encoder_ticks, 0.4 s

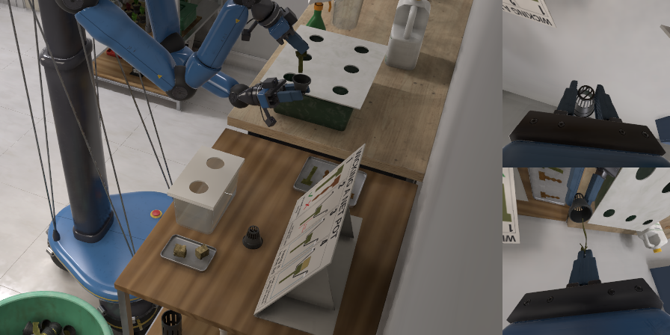R joints -20 37 117 5 -109 -2, 619 -5 398, 65 31 -70, -43 90 0, 2. L joints -25 6 83 20 28 -22, 633 0 252, 87 -23 44, 25 97 0, 34. Torso joints 744. Base. Camera 863 -1458 1249, -18 73 -66, 95 29 6
1824,2474,3382,2099,807,2020,2,1766,2122,2996,2272,2369,1795,34,744,0,0,2048

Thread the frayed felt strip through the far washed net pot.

1831,2477,3360,2117,809,1999,0,1766,2122,2995,2272,2369,1795,33,744,0,0,2048
